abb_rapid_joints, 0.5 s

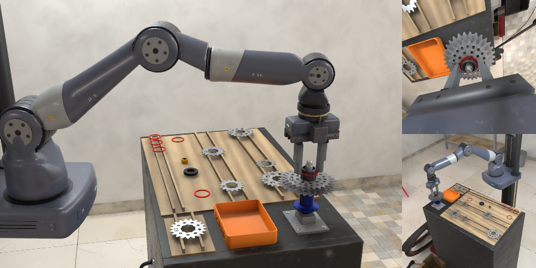R joints 3 65 29 0 87 73, 709 -36 146, -1 0 -100, 97 25 -1, 42. Torso joints 583. Base. Camera 508 -1065 624, -4 93 -36, 100 4 -1
MoveAbsJ [3.2,64.6,29.0,0.0,86.6,72.5], vmax, fine, tool0;
g_MoveTo 41.6;
Set_torso [583.2];
Set_base [0.0,0.0,0.0];

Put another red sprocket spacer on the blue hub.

MoveAbsJ [3.3,65.1,30.2,-0.1,84.9,72.5], vmax, fine, tool0;
g_MoveTo 31.4;
Set_base [-0.1,0.1,0.0];
